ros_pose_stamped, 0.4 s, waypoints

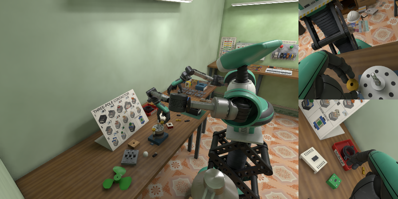R 493 -171 1007, 1 0 -100, 94 34 0, 88, tips 15 -5 125, 24 98 125, 7 98 126, -10 40 66, -21 39 59. L 486 129 918, 5 19 -98, 98 16 8, 21, tips 13 -27 124, 24 -65 125, 6 -62 124, -10 -43 55, -22 -42 51. Base. Camera 112 1028 1578, 42 -79 -44, -89 -45 -4
right_pose: {position: {x: 0.4934, y: -0.1709, z: 1.0071}, orientation: {x: 0.574, y: 0.819, z: 0.001, w: 0.003}}
right_gripper: {position: 0.0879}
right_thumb: {thumb_x: 0.0152, thumb_y: -0.0045, thumb_z: 0.1248}
right_index: {index_x: 0.0236, index_y: 0.0985, index_z: 0.1253}
right_middle: {middle_x: 0.0067, middle_y: 0.0982, middle_z: 0.1256}
right_ring: {ring_x: -0.0097, ring_y: 0.0400, ring_z: 0.0660}
right_little: {little_x: -0.0214, little_y: 0.0392, little_z: 0.0594}
left_pose: {position: {x: 0.4861, y: 0.1292, z: 0.9185}, orientation: {x: -0.642, y: -0.760, z: -0.087, w: 0.043}}
left_gripper: {position: 0.0210}
left_thumb: {thumb_x: 0.0135, thumb_y: -0.0273, thumb_z: 0.1243}
left_index: {index_x: 0.0236, index_y: -0.0645, index_z: 0.1251}
left_middle: {middle_x: 0.0060, middle_y: -0.0622, middle_z: 0.1239}
left_ring: {ring_x: -0.0101, ring_y: -0.0433, ring_z: 0.0554}
left_little: {little_x: -0.0220, little_y: -0.0417, little_z: 0.0506}
base: {forward: 0.0000, left: 0.0000, turn_left: 0.000}

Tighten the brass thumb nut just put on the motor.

right_pose: {position: {x: 0.4931, y: -0.1698, z: 1.0077}, orientation: {x: 0.574, y: 0.819, z: 0.001, w: 0.003}}
right_gripper: {position: 0.0882}
right_thumb: {thumb_x: 0.0148, thumb_y: -0.0054, thumb_z: 0.1249}
right_middle: {middle_x: 0.0067, middle_y: 0.0980, middle_z: 0.1256}
right_ring: {ring_x: -0.0098, ring_y: 0.0401, ring_z: 0.0662}
right_little: {little_x: -0.0209, little_y: 0.0395, little_z: 0.0586}
left_pose: {position: {x: 0.4865, y: 0.1312, z: 0.9186}, orientation: {x: -0.254, y: -0.962, z: -0.099, w: 0.001}}
left_gripper: {position: 0.0229}
left_thumb: {thumb_x: 0.0145, thumb_y: -0.0267, thumb_z: 0.1243}
left_index: {index_x: 0.0237, index_y: -0.0660, index_z: 0.1251}
left_middle: {middle_x: 0.0061, middle_y: -0.0635, middle_z: 0.1237}
left_ring: {ring_x: -0.0102, ring_y: -0.0436, ring_z: 0.0551}
left_little: {little_x: -0.0216, little_y: -0.0417, little_z: 0.0506}
base: {forward: 0.0001, left: 0.0001, turn_left: 0.000}
